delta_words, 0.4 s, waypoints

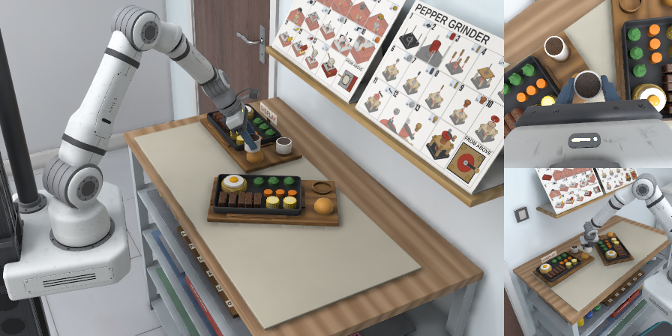R 7 1008 1662, 50 87 -2, -5 1 -100, 48. Base. Camera 1968, 0 55 83, 100 0 0

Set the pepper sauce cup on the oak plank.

R right 137 down 1 near 89 tipaway 0 close 3 B500500500
